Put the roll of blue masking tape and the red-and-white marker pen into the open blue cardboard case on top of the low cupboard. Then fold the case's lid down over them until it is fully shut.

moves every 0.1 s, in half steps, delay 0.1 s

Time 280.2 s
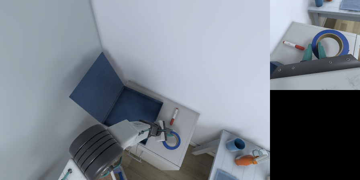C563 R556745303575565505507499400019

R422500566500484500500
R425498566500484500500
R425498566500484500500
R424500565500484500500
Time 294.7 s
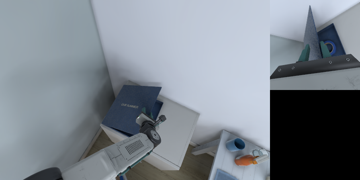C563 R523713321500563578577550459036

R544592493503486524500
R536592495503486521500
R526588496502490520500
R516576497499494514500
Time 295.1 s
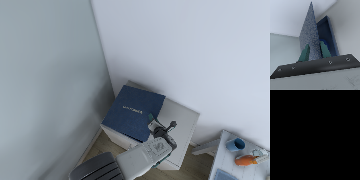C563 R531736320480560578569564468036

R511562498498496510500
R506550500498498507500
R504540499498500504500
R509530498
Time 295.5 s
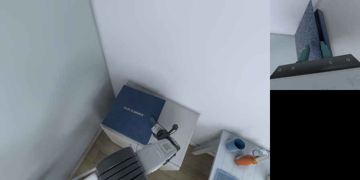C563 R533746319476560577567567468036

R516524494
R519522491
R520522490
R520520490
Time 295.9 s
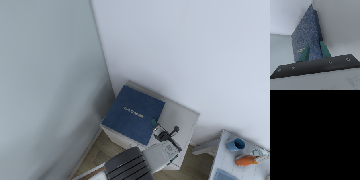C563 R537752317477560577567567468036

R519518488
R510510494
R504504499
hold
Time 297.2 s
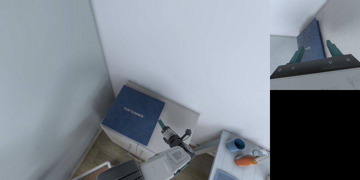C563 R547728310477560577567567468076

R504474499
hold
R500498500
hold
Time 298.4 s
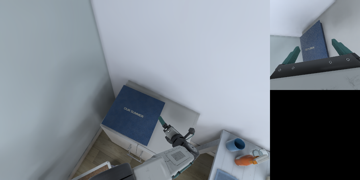C563 R547724310477560577567567468110

done
